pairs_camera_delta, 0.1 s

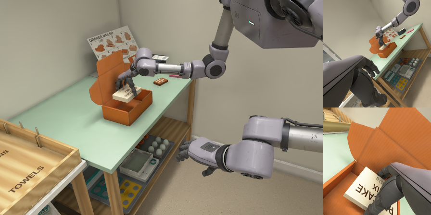R -179 -79 1198, 1 85 53, -90 -23 37, 87, tips 15 -6 125, 25 97 126, 5 97 126, -15 97 122, -38 92 108. L 106 166 696, -21 65 73, 60 67 -43, 56, tips 15 -11 124, 24 -82 125, 5 -82 125, -14 -82 122, -35 -82 109. Base. Camera 1430, -1 -84 -53

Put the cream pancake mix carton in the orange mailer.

R: position x=+0 y=+4 z=+3 grip=-15 thumb thumb_x=+1 thumb_y=+27 thumb_z=+3 index index_x=+0 index_y=-15 index_z=+2 middle middle_x=-1 middle_y=-11 middle_z=+0 ring ring_x=+0 ring_y=-5 ring_z=+0 little little_x=+0 little_y=+0 little_z=+0 | L: position x=+0 y=+0 z=+0 grip=-1 thumb thumb_x=+0 thumb_y=+0 thumb_z=+0 index index_x=+0 index_y=+1 index_z=+0 ring ring_x=+0 ring_y=+0 ring_z=+0 little little_x=-1 little_y=+0 little_z=+0 | base forward=+0 left=+0 turn_left=+0.0
